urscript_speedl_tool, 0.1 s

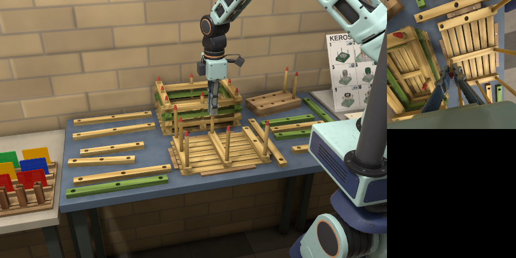R 59 603 1148, -1 100 1, 23 1 -97, 11. Base. Camera 726, 0 51 86, 100 1 0

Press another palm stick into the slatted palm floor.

speedl(in_tool([0.000, 0.000, 0.025, 0.00, 0.00, 0.00]), a=5)
rq_move(255)
set_base([0.000, 0.000, 0.00])
